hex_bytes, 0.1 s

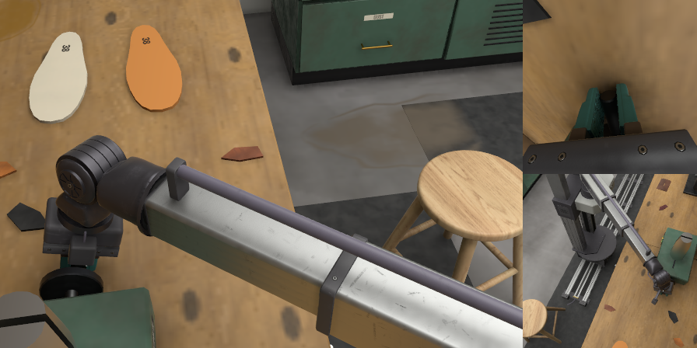R -256 719 523, -29 96 -5, 94 30 15, 19. Camera 1621, 0 72 69, 100 0 0

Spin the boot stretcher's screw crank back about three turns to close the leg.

8028437E681B7FC7FCCF9
